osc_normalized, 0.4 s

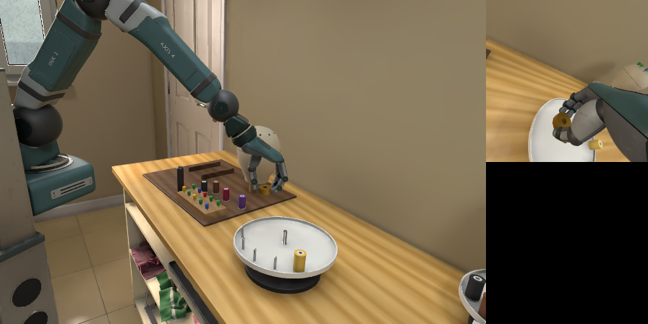R 312 -513 982, 0 0 -100, 42 -91 0, 27, tips 15 24 124, 24 65 126, 7 66 125. Camera -417 -800 1308, 85 42 -32, 45 -89 3

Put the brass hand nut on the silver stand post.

[-0.289, -0.401, -0.074, 0.003, -0.002, -0.177, 0.75, 0.000, 0.000, 0.000, 0.000, 0.000, 0.000, 0.000, 0.000, 0.000]
